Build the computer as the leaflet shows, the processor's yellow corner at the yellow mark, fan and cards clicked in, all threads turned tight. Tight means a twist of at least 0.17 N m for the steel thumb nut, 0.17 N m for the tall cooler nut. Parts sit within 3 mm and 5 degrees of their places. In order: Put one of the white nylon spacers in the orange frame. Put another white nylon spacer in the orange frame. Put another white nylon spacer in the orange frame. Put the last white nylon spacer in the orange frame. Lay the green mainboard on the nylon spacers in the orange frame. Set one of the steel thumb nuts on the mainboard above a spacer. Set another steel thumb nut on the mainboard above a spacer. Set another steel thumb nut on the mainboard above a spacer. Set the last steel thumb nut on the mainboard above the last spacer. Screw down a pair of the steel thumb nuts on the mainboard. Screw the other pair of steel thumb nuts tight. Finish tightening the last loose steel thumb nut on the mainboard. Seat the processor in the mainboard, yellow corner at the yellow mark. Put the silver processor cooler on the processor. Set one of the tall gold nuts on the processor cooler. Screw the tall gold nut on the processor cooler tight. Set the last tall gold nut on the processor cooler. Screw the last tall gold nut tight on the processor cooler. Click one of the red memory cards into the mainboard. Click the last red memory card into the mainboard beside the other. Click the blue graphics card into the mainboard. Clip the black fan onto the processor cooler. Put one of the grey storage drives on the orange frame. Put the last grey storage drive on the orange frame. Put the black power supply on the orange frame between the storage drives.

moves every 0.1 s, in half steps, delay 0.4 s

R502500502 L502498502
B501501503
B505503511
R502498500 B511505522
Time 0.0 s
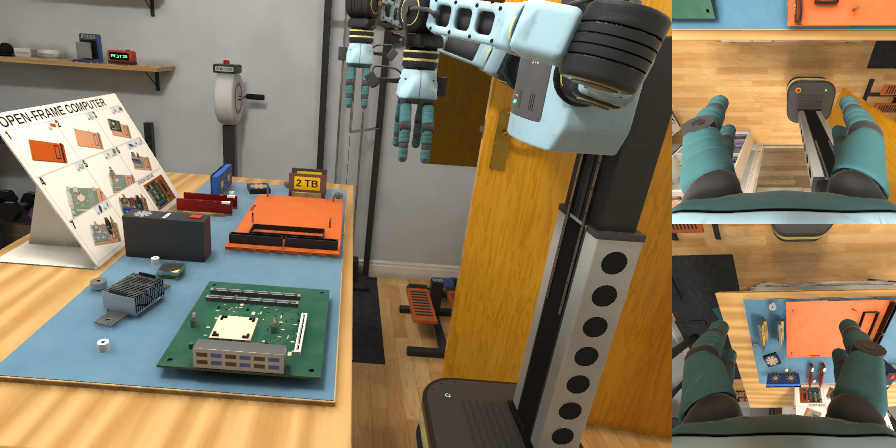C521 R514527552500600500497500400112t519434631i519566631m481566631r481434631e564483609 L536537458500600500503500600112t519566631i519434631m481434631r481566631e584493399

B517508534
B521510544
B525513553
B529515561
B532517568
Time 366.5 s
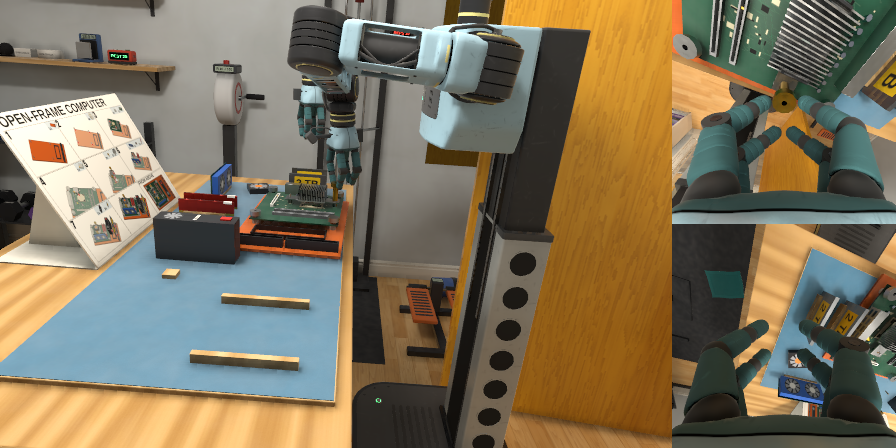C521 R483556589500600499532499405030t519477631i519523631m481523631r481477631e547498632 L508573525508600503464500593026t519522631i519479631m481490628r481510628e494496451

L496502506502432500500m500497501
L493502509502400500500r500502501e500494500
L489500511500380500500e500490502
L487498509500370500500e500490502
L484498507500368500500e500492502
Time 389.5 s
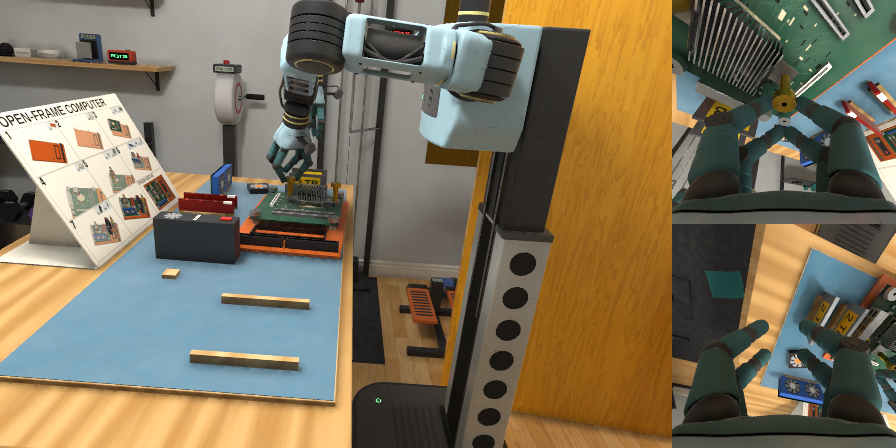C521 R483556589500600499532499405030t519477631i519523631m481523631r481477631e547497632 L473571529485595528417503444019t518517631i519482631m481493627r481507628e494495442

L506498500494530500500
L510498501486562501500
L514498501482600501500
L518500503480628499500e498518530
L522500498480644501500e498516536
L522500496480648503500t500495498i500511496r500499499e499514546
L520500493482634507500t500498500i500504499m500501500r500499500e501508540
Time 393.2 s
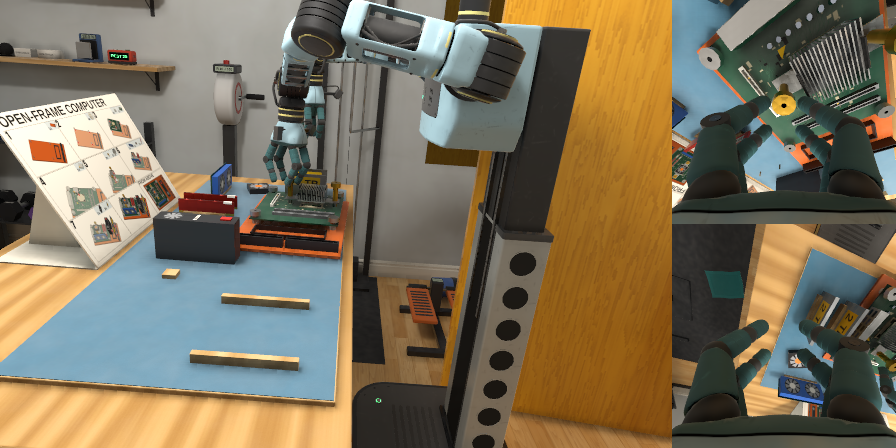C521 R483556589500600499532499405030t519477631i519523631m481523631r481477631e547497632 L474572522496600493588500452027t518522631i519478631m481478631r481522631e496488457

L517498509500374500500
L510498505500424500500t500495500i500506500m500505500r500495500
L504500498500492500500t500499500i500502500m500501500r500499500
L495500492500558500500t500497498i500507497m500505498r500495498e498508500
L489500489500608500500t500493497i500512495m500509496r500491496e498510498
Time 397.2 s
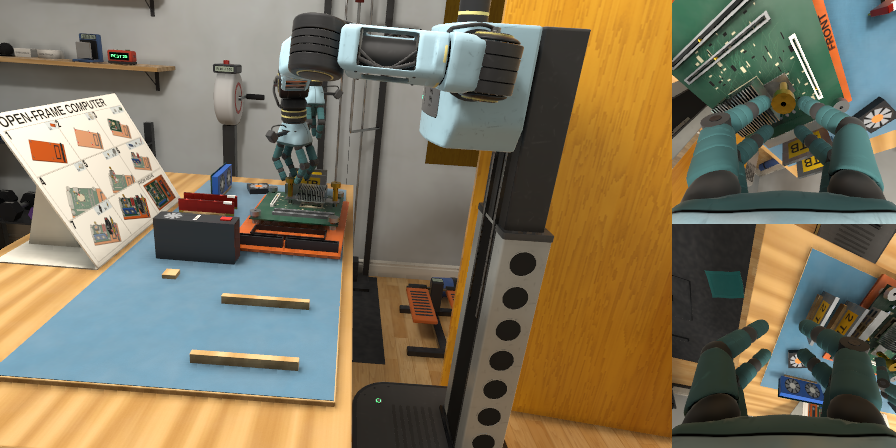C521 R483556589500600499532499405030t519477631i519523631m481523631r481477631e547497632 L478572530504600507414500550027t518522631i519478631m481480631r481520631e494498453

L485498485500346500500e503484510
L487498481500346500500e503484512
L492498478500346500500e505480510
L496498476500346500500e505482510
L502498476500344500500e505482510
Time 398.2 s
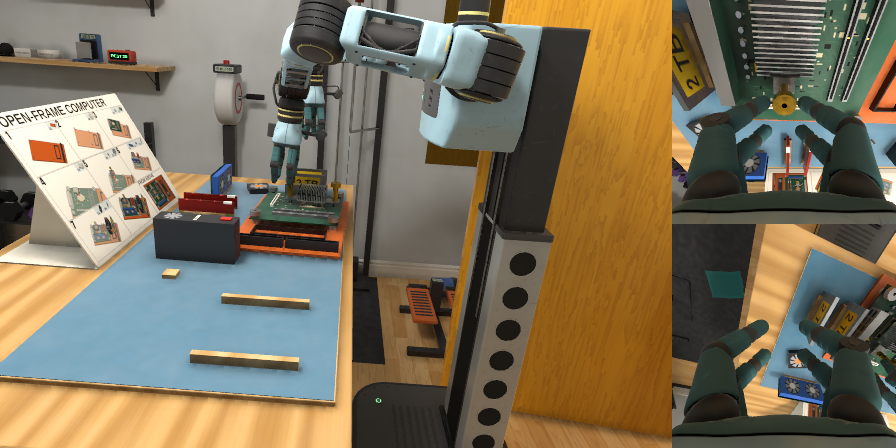C521 R483556589500600499532499405030t519477631i519523631m481523631r481477631e547497632 L472572525491600499508500400028t518522631i519478631m481478631r481521631e495490456

L524498492500346500500e505488510
L524498496500346500500e505488510
L524498502500346500500e505488510
L522498506500348500500t500495500i500506500m500505500r500495500e505488510
L519498509500366500500e505490508
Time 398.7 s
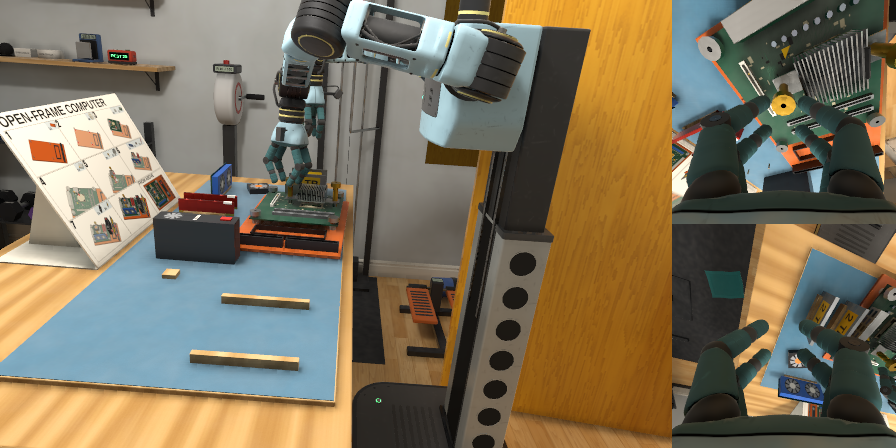C521 R483556589500600499532499405030t519477631i519523631m481523631r481477631e547497632 L475573521496600492593500463028t518522631i519478631m481478631r481521631e496488457

L515500507500394500500i500506500r500495500e503494508
L506500502500458500500t500501500i500501499m500505500r500495500e502496502
L500498494500524500500t500497499i500507498m500504499r500496499
L491498489500586500500t500494498i500512496m500508497r500492497
L487498489500624500500t500491497i500515494m500510495r500489495e496516494
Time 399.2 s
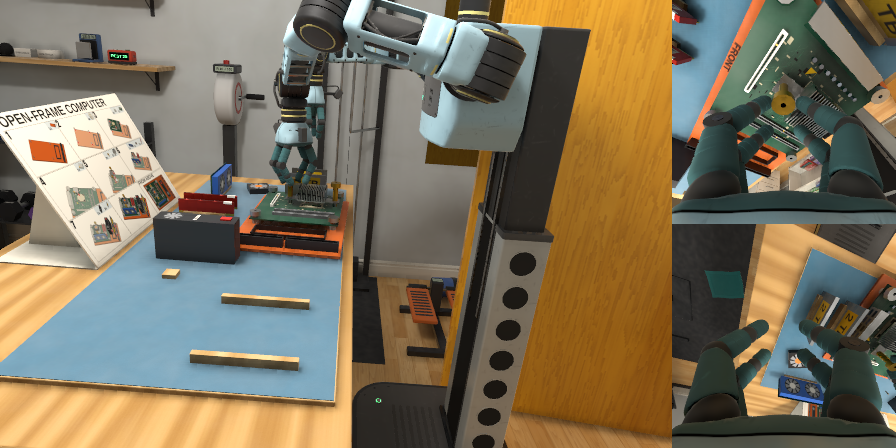C521 R483556589500600499532499405030t519477631i519523631m481523631r481477631e547497632 L479572522505600493577500564022t518519631i519480632m481481631r481519631e497485459

L483498491500644500500t500491497r500491496e496516494
L481498493500652500500t500490497i500515495m500506498e496514494
L480498499500654500500i500515495r500497499e496514496
L480498503500654500500t500491497e498510494
L483498509500654500500
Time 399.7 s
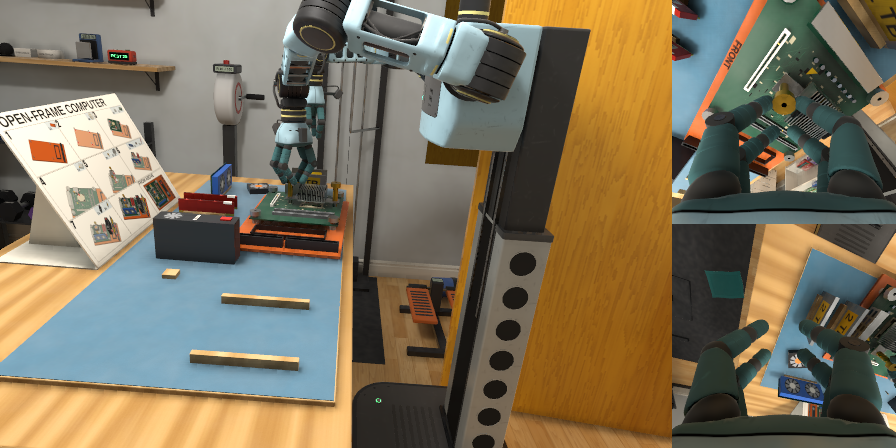C521 R483556589500600499532499405030t519477631i519523631m481523631r481477631e547497632 L479572522505600493580500560020t519518631i519482632m481488629r481512630e496486459

L485498513500656502500
L489498517500656502500e496516494
L493498519500654500500e497512492
L497498520500654500500e497512492
L502498522500654500500e497516492
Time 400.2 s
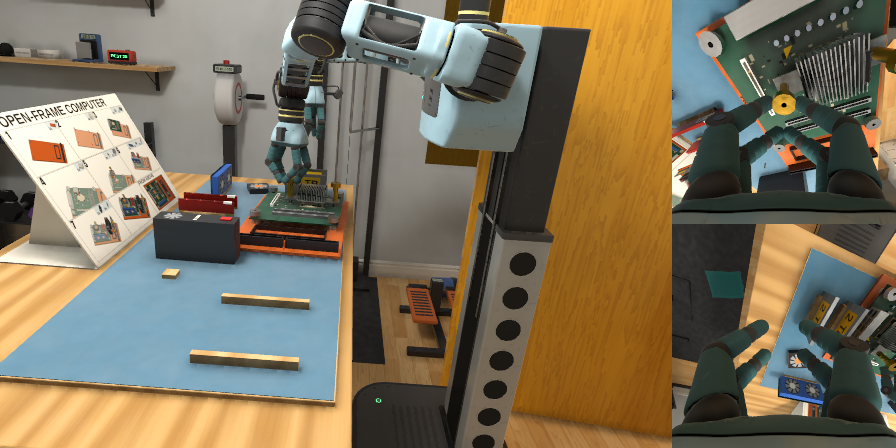C521 R483556589500600499532499405030t519477631i519523631m481523631r481477631e547497632 L474572522495600493585500447019t519517631i519482631m481493628r481507628e496488457

L507498520500654500500e496522494
L513498519500654500500e496524494
L517496515500654502500e496520494
L521498513500654502500e497520490
L523496508500656500500e498520494
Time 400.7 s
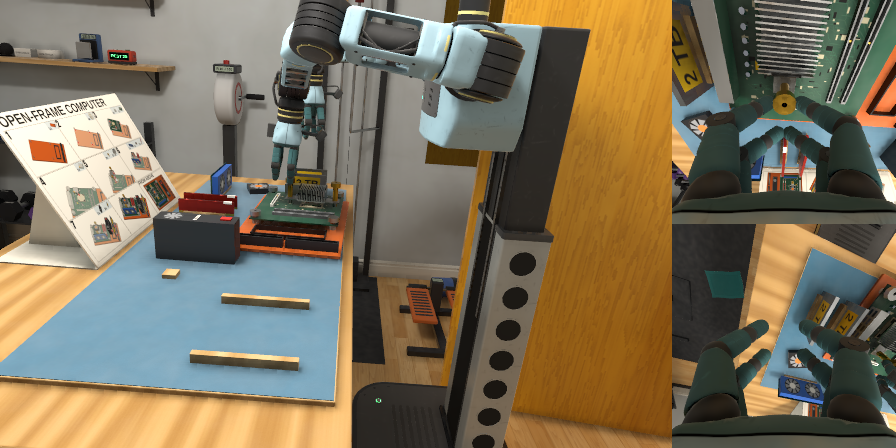C521 R483556589500600499532499405030t519477631i519523631m481523631r481477631e547497632 L472572526491600501490500400019t519518631i519483631m481493628r481507628e495491456

L524498504500656500500e498522496
L524496498500656500500e498520498
L524498494500650500500t500493498i500511496m500502499r500498499e500516496
L521496491500634500500t500498500i500504499m500501500r500499500e500512496
L517496491500610500500t500501500i500499500m500499500r500501500e500510498
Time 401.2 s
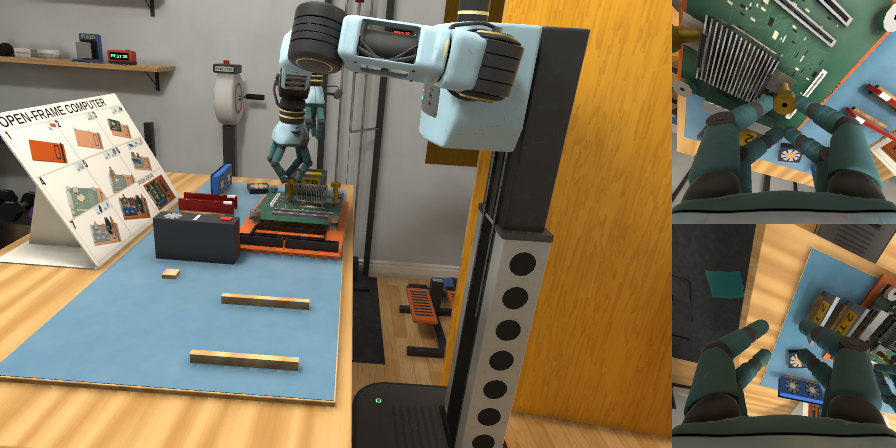C521 R483556589500600499532499405030t519477631i519523631m481523631r481477631e547497632 L475572530496600508407500464019t519518631i519483631m481493628r481507628e494495454

L512498493500572500500t500503500i500497500m500497500r500503500
L508498495500538500500t500504499i500496499m500495500r500505500
L504500496m500496500r500504500
Lt500501500i500498500m500494501r500506501
Li500499500m500493502r500508502
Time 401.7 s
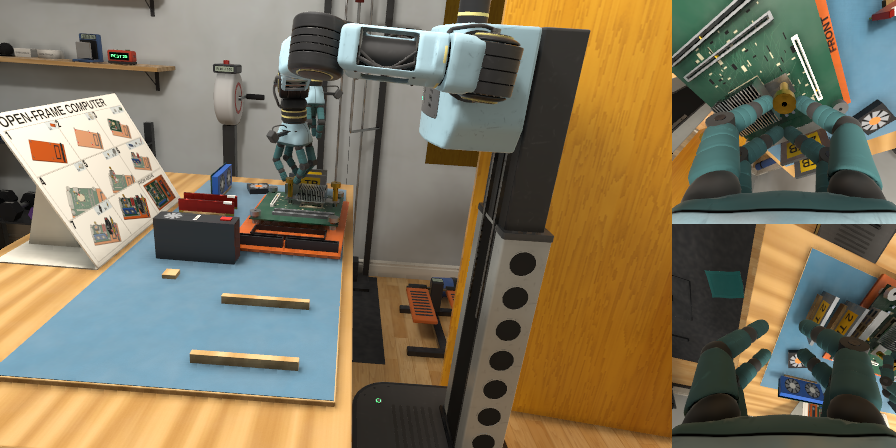C521 R483556589500600499532499405030t519477631i519523631m481523631r481477631e547498632 L479572529505600507416500555020t519519631i519482632m481493628r481507628e494498453

Lm500492502r500508502
L500500500500484500500m500493502r500507502
L496500502500456500500
L492502505500418500500m500497501r500503501e500496504
L486500505500384500500e500490506
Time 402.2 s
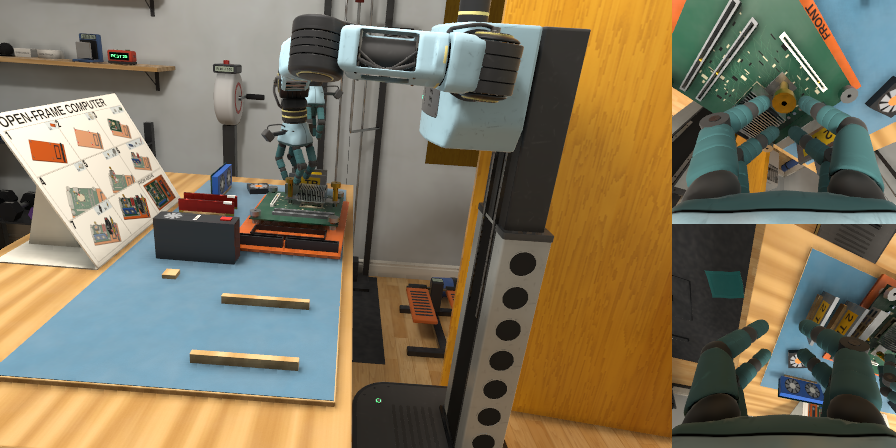C521 R483556589500600499532499405030t519477631i519523631m481523631r481477631e547497632 L480572529506600506432500573028t519522631i519478631m481486629r481514629e494499453

L482500503500362502500e502484502
L480498499500352502500e502482504
L480498495500348500500e502482506
L481498491502346500500e502480506
L483498487502346500500e503482508
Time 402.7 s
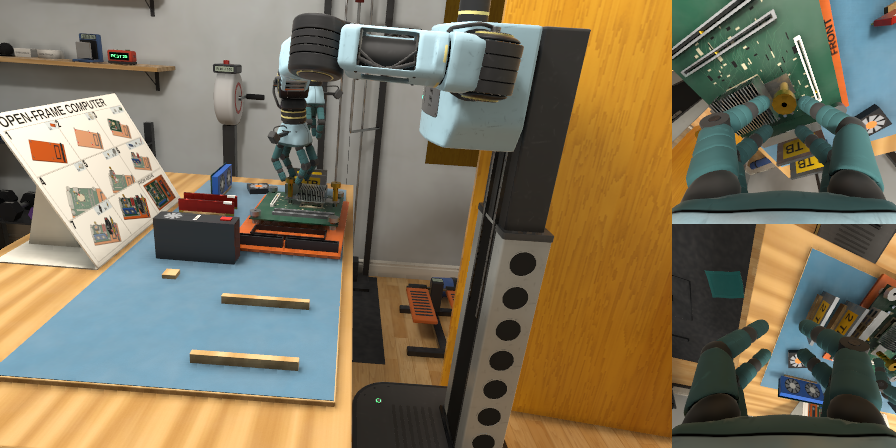C521 R483556589500600499532499405030t519477631i519523631m481523631r481477631e547497632 L478573530504600508409500542028t519522631i519478631m481479631r481521631e494498453

L487498483502346500500e503482508
L491498479500346500500e503484510
L494498476500344500500e503484512
L498500476500344500500e503488514
L502498476500344500500e503488514
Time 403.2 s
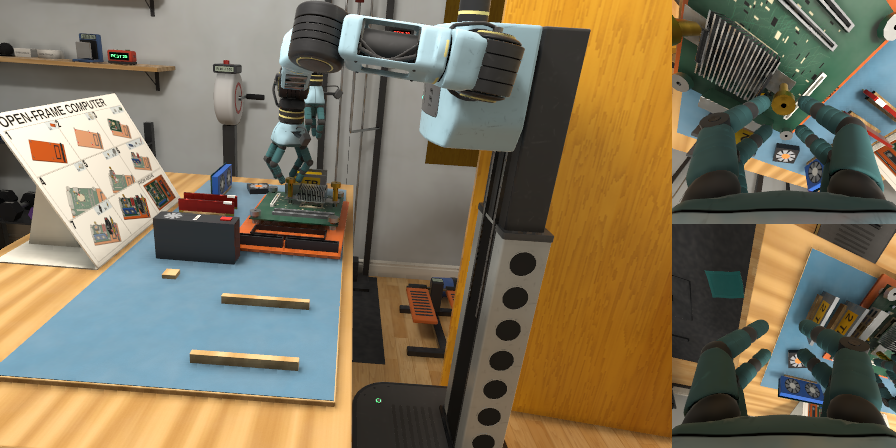C521 R483556589500600499532499405030t519477631i519523631m481523631r481477631e547497632 L473573529495600507420500440028t519522631i519478631m481479631r481521631e494494454

L508498477500346500500e505484510
L513498479500346500500e505484510
L517498481500346502500
L521498485500346500500
L523500488500346500500e503494508
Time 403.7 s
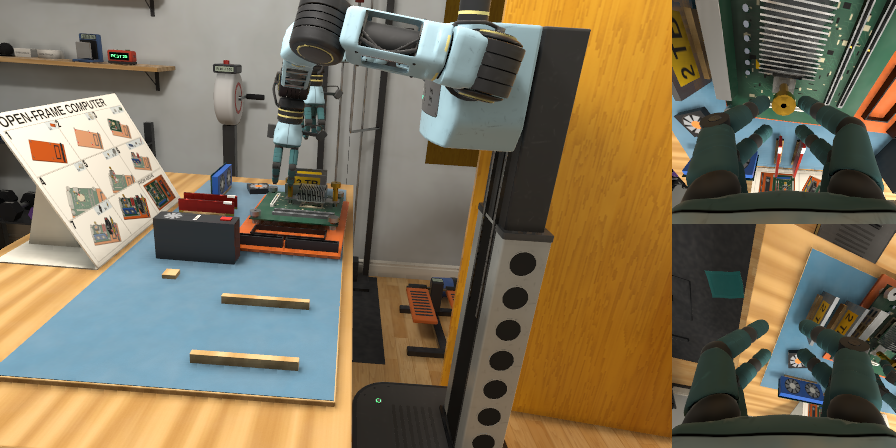C521 R483556589500600499532499405030t519477631i519523631m481523631r481477631e547497632 L472573525492600498519500402028t519522631i519478631m481479631r481521631e495491456

L524498494500346500500e505488508
L524498500500346500500e505488510
L524498504500346500500e505486512
L521500507500356500500t500495500i500505500m500504500r500496500
L517498509500374500500
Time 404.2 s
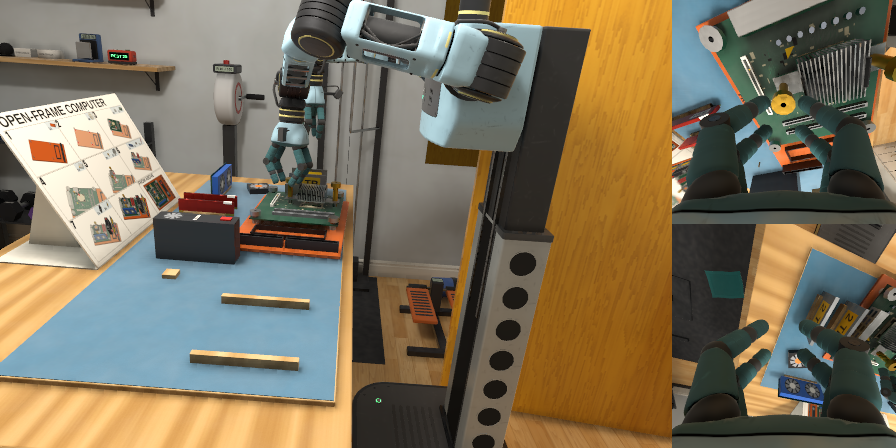C521 R483556589500600499532499405030t519477631i519523631m481523631r481477631e547497632 L475572521497600492593500463028t519522631i519478631m481479631r481521631e496488457

L510500503500424500500t500495500i500505500m500504500r500496500
L504498498500490500500t500501500i500501500m500504500r500496500
L495498492500558500500t500499499i500503499m500501500r500499500
L489498489500608500500t500495498i500507497m500505498r500495498e498508500
L483500489500636500500t500491498i500513496m500509497r500491497
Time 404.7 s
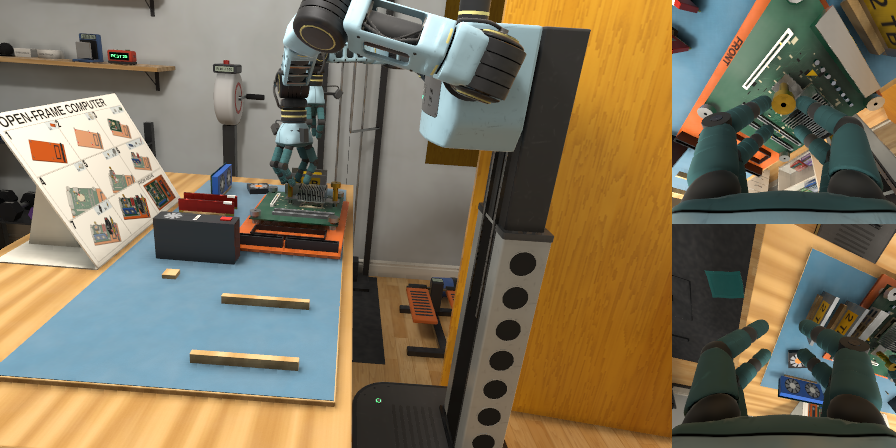C521 R483556589500600499532499405030t519477631i519523631m481523631r481477631e547497632 L479573522506600494571500571023t519519631i519480631m481481631r481519631e496485459

L481498491500650500500t500491497i500515495m500511496r500489496
L480498495500652500500m500508497r500492497e496516494
L480498499500654500500t500491497i500514495m500505498r500495498e497510492
L480498505500654502500e498508496
L483498511500656502500e498510494
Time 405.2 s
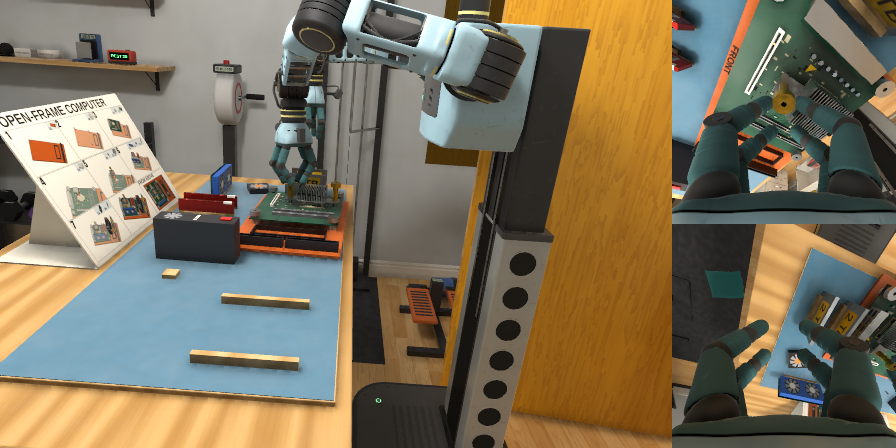C521 R483556589500600499532499405030t519477631i519523631m481523631r481477631e547497632 L478572521504600492591500542019t519517631i519482631m481487629r481513629e496486459

L487498515500656500500e496518496
L491498517500654500500e496518494
L495498518500654500500e495518492
L499498520500654500500e497514490
L505498520500654500500e497516492
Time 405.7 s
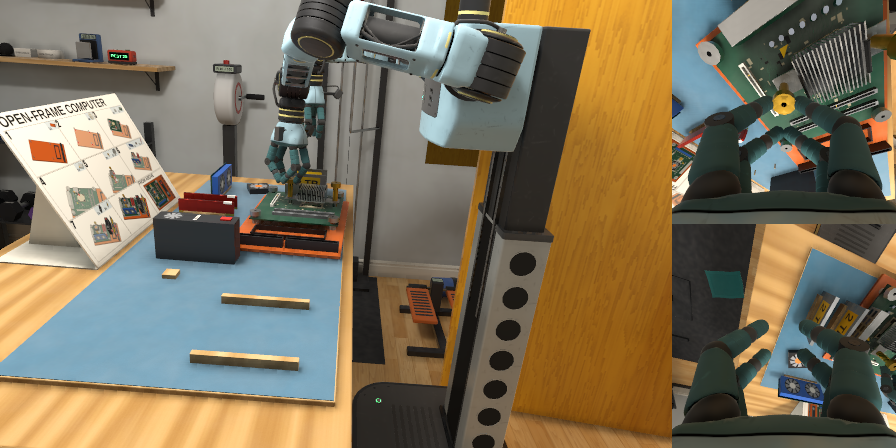C521 R483556589500600499532499405030t519477631i519523631m481523631r481477631e547497632 L474572522495600493585500447018t519517630i519483631m481493627r481507627e495488457

L509498519500654500500e497518492
L515498517500656502500e497518490
L519498515500656502500e497518492
L523498510500654500500e498520494
L524498506500654500500e498520496
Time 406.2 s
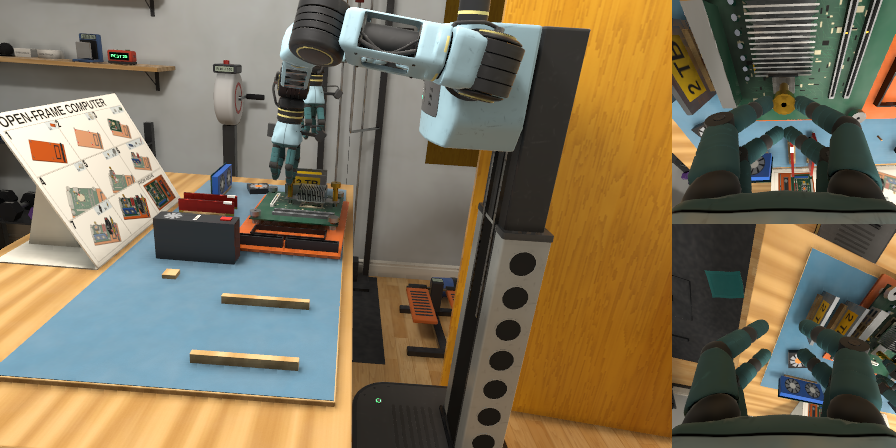C521 R483556589500600499532499405030t519477631i519523631m481523631r481477631e547497632 L472572526492600502479500402018t519517631i519483631m481493627r481507627e495492455

L526498500500654500500e498522494
L526498496500654500500e498522498
L524498492500644500500t500495499i500507498m500501500r500499500e498520500
L519498489500626500500t500499500i500499500m500501500r500499500e500512498
L513498489500592500500t500502500i500498500m500498500r500502500
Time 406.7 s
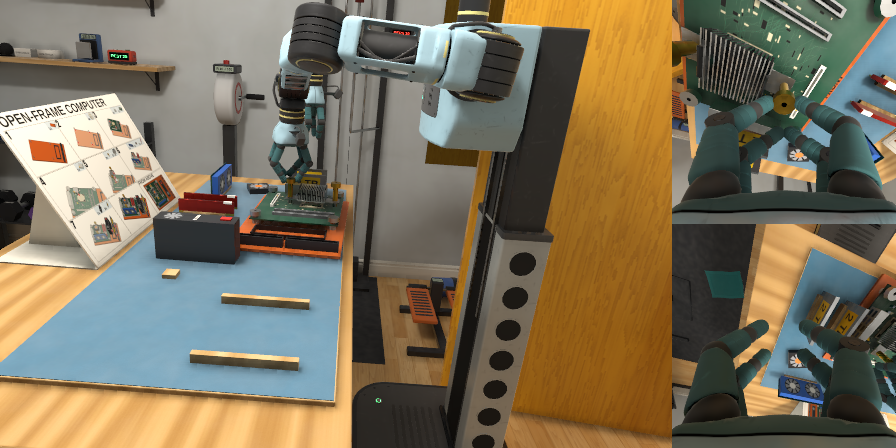C521 R483556589500600499532499405030t519477631i519523631m481523631r481477631e547497632 L475572530498600508403500475018t519517631i519483631m481493627r481507627e494495454

L510498493500554500500t500504500i500496500m500496500r500504500
Lm500496500r500504500
Li500498500
Lt500500499m500493502r500507502
Lt499500500m500492503r500508503
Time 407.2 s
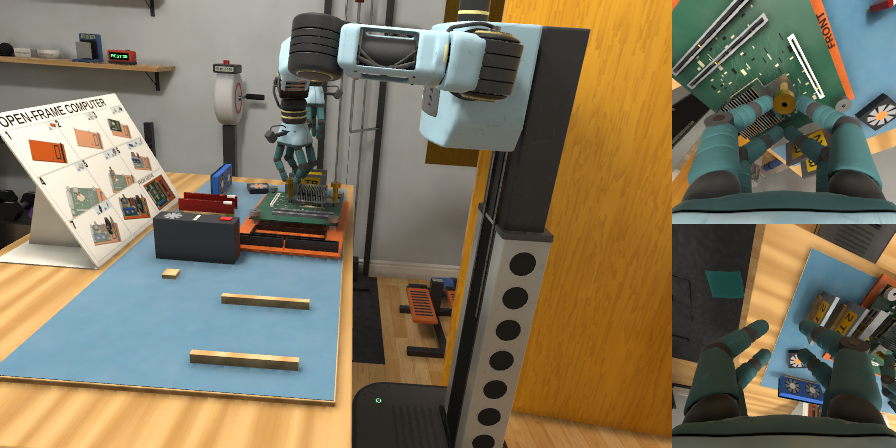C521 R483556589500600499532499405030t519477631i519523631m481523631r481477631e547497632 L479572529505600507424500565021t519519631i519481631m481493628r481507628e494498453

L500500498500494500500m500492503r500509503
L498500500500470500500m500494502
L494502502500438500500m500496501r500504501
L488502505500400502500e500494504
L484500505500372502500m500498500e500488506
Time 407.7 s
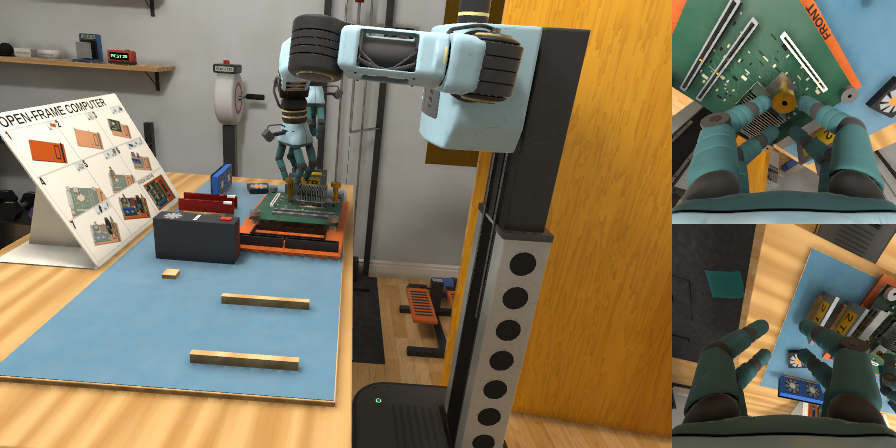C521 R483556589500600499532499405030t519477631i519523631m481523631r481477631e547498632 L480572529506600506432500573026t519521631i519479631m481485629r481515629e494499453

L482498501500356500500i500499500r500501500e501484508
L480498499502350500500e502482504
L481498493502346500500e502480506
L481498489502346502500e503480508
L485498485500346500500e503482510
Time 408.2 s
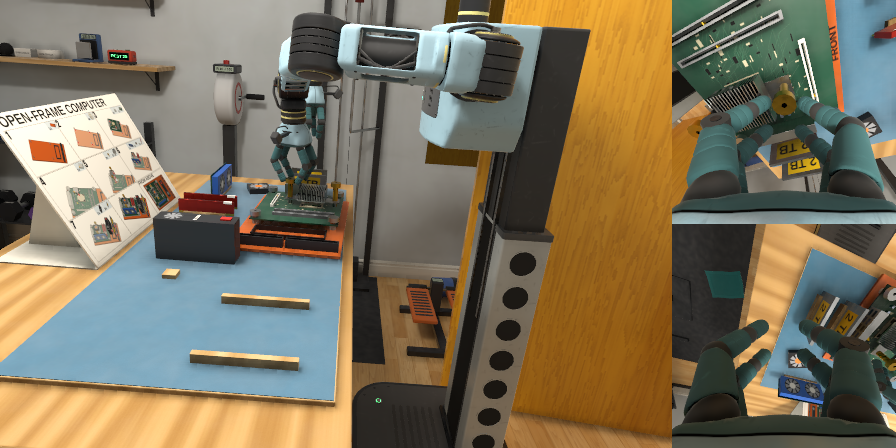C521 R483556589500600499532499405030t519477631i519523631m481523631r481477631e547497632 L478573530503600508405500533027t518522631i519479631m481479631r481521631e494498453

L489500481500346500500e503484512
L492498478500346500500e503486512
L494498476500344500500e503488512
L500498476500344500500e503488512
L506498476500346500500e503488512
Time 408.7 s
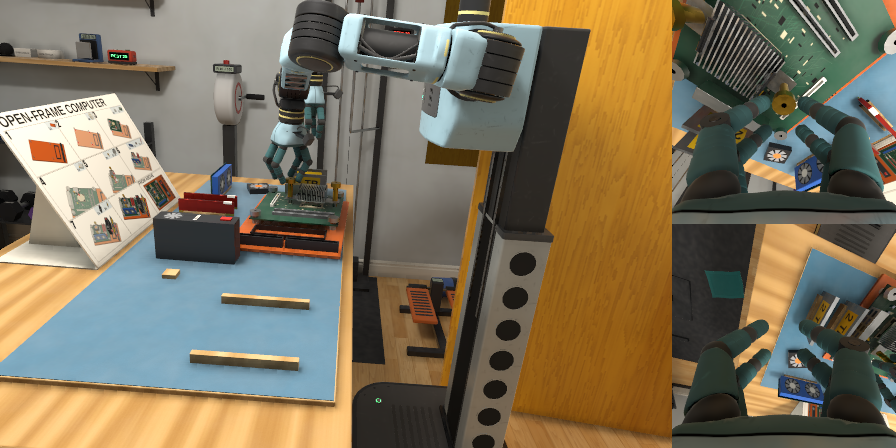C521 R483556589500600499532499405030t519477631i519523631m481523631r481477631e547497632 L473573529494600506427500431027t518522631i519478631m481478631r481522631e494494454

L510498477500346502500e503488512
L515500479500346502500e505486508
L519498483500346502500e503490510
L521498487500346500500e503492510
L524498492502346500500e503490508
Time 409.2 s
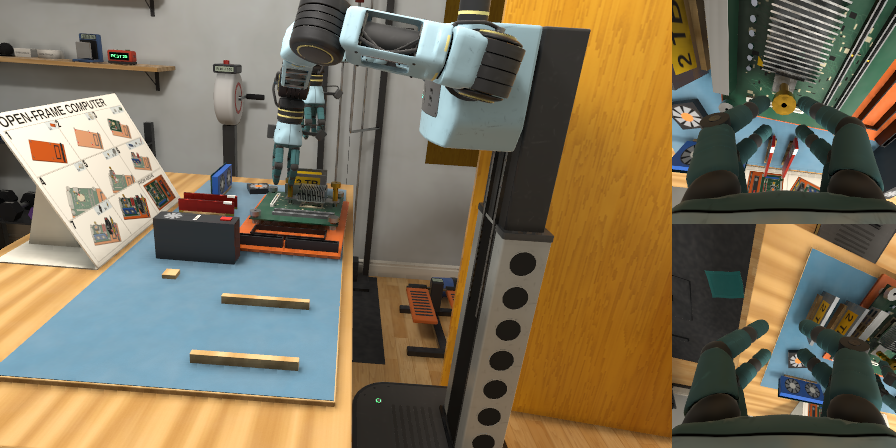C521 R483556589500600499532499405030t519477631i519523631m481523631r481477631e547497632 L472573524492600497530500405027t518522631i519478631m481478631r481522631e495490456

L524498496502346500500e503490508
L524498502500346500500e505488508
L524500504500348500500t500495500i500505500m500505500r500495500e505488508
L519500509500364500500e505490508
L515498507500394500500t500495500i500505500r500495500
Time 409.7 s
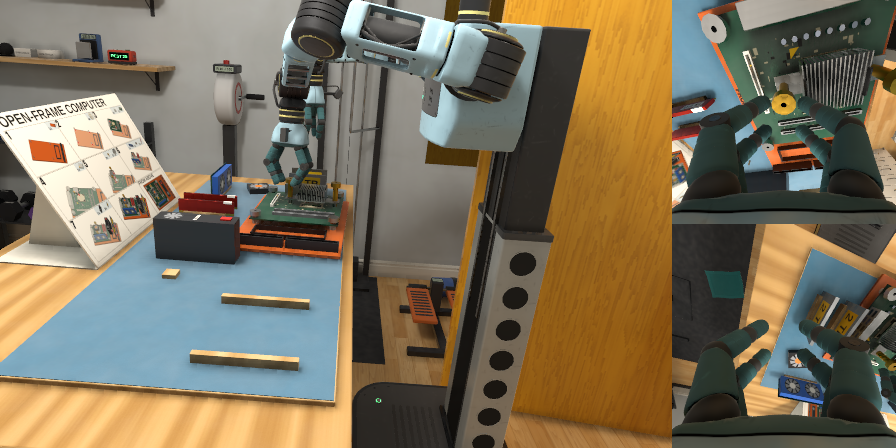C521 R483556589500600499532499405030t519477631i519523631m481523631r481477631e547497632 L475573521498600491599500484027t518522631i519478631m481478631r481522631e496488458

L506498502500458500500t501500500i500500499m500505500r500495500
L500498494500524500500t501497499i500504498m500503499r500497499
L491498491500586500500t500494497i500509496m500507497r500493497e498508500
L485500487500624500500t500490496i500514495m500510495r500489495
L481498489500644500500m500509496r500491496
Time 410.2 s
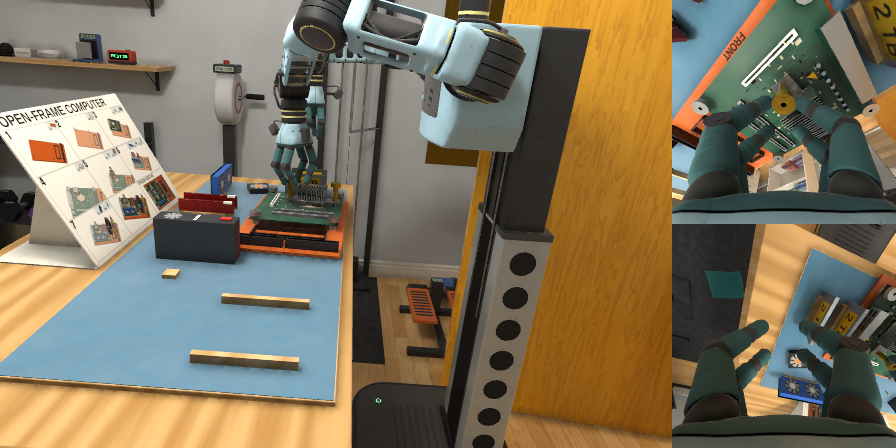C521 R483556589500600499532499405030t519477631i519523631m481523631r481477631e547497632 L480573523506600494566500575021t518518631i519481631m481482631r481517631e496485459

L479498493500652500500i500513496m500506498e496516494
L480498499500654500500e498510496
L480498503500654500500e498510496
L483498509500654500500e498512494
L485498513500654500500e498512494
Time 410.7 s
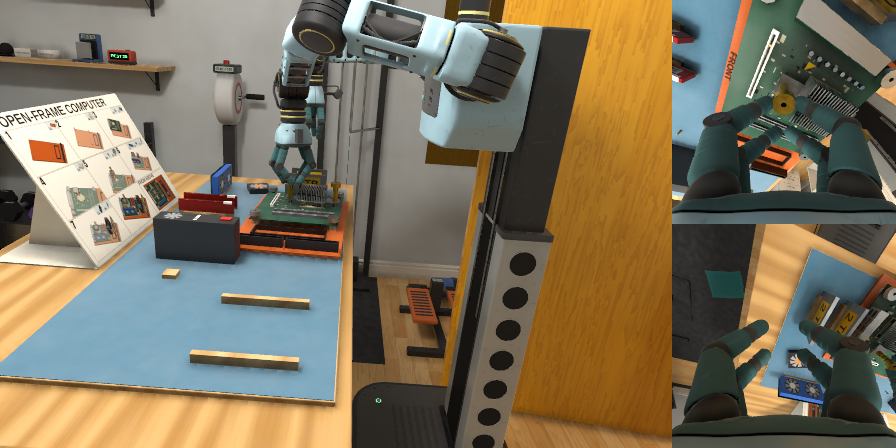C521 R483556589500600499532499405030t519477631i519523631m481523631r481477631e547497632 L478573521504600492591500542018t519517630i519482630m481491628r481508628e496487458

L489498517500654500500e498512494
L493498519500654502500e496518494
L497498520500656502500e495520492
L504498522500656500500e497516492
L507498520500656500500e497516490
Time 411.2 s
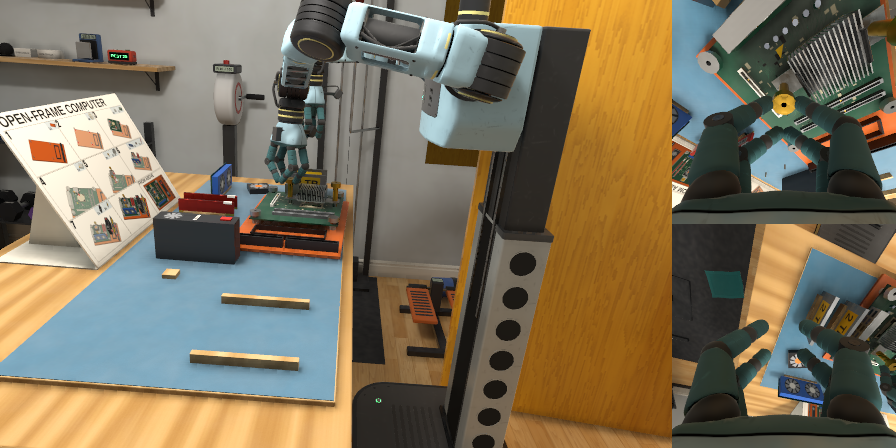C521 R483556589500600499532499405030t519477631i519523631m481523631r481477631e547497632 L473573522495600493578500438018t519517630i519482630m481493627r481507627e495489457

L513498519500654500500e497518490
L517498515500654500500e497518490
L521498513500654500500e498520494
L523498508500654500500e498520496
L524498504500654500500e498524496
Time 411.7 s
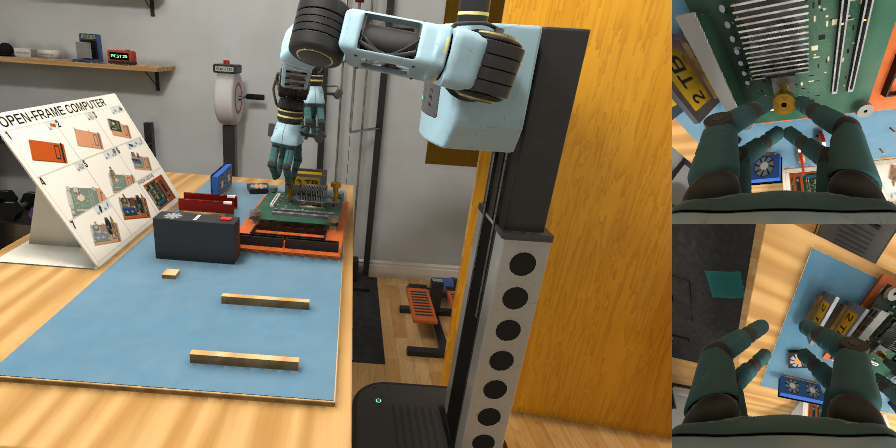C521 R483556589500600499532499405030t519477631i519523631m481523631r481477631e547497632 L472573527492600503468500405018t519517630i519483631m481493627r481507627e495492455

L526496498500654500500e498520498
L526498492500652500500t500494498i501509497m500501500r500499500e500518494
L521496491500636500500t500498499i500503499e500510498
L517498489500612500500t500501500i500499500m500499500r500501500
L511496491500572500500t500503500i500497500m500497500r500503500
